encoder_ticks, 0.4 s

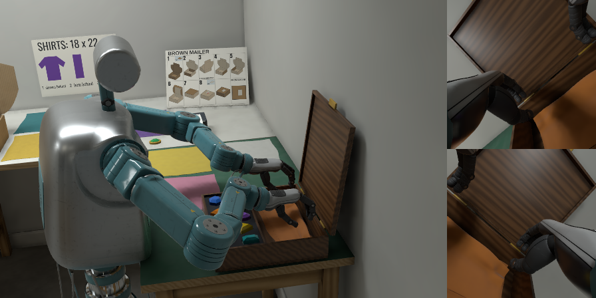R joints 58 68 -69 131 1 -73 87, 533 -307 97, 49 -11 -87, 85 -19 50, 30, tips 15 24 124, 21 69 125, 4 70 125. L joints 80 0 -90 89 5 -77 85, 576 -120 98, 48 -11 -87, -85 19 -50, 30, tips 15 -24 124, 21 -69 125, 4 -70 125. Torso joints 268. Base. Camera -109 -1435 899, 32 86 -41, 93 -37 -5
2710,2821,1263,3535,2056,1218,3036,30,15,24,124,21,69,125,4,70,125,2962,2050,1021,3056,2104,1171,3015,30,15,-24,124,21,-69,125,4,-70,125,268,0,0,2048

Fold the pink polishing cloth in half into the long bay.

2716,2814,1267,3545,2063,1200,3028,29,15,25,124,21,68,125,4,70,125,2965,2064,1026,3077,2107,1164,3011,30,15,-25,124,21,-69,125,4,-69,125,268,0,0,2048
